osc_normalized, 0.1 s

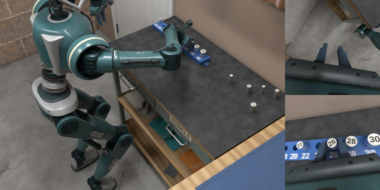R 641 -119 847, 70 10 -71, 13 -99 0, 31. L 350 335 865, 10 0 -100, -86 -51 -8, 30. Base. Camera -279 -1203 1884, 34 62 -71, 84 -54 -6

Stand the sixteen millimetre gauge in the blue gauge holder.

[-0.028, -0.003, 0.038, 0.000, 0.000, 0.000, 0.43, 0.000, 0.000, 0.000, 0.000, 0.000, 0.000, 0.45, 0.000, 0.000, 0.000]
